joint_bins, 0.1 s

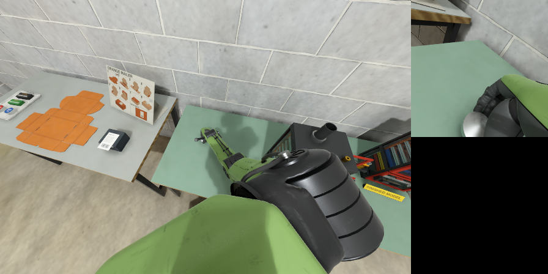R joints 20 9 45 -28 25, 565 -264 744, 5 10 -99, 92 -39 0, 42, tips 15 18 124, 24 74 125, 6 75 125, -10 38 59. Torso joints 843. Base. Head -29 58. Camera 111 -33 1584, 46 -25 -85, -48 -88 0

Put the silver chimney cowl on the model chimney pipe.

127 128 131 126 128 73 128 128 128 128 128 128 128 128 128 128 128 128 128 128 128 128 128 128
